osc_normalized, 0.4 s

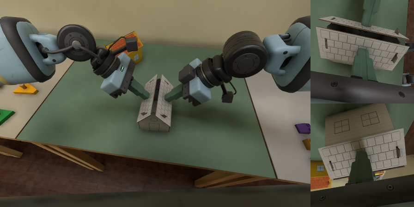R 469 -55 113, 10 63 -77, -99 17 1, 0. L 479 20 115, -10 -63 -77, -99 17 -1, 0. Base. Head -2 55. Camera 218 -3 440, 57 -2 -82, -4 -100 0

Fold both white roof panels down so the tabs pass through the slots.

[0.002, 0.024, -0.023, 0.000, 0.000, 0.000, 1.00, -0.008, -0.025, -0.024, 0.000, 0.000, 0.000, 0.99, 0.000, 0.000, 0.000, 0.000, 0.000]
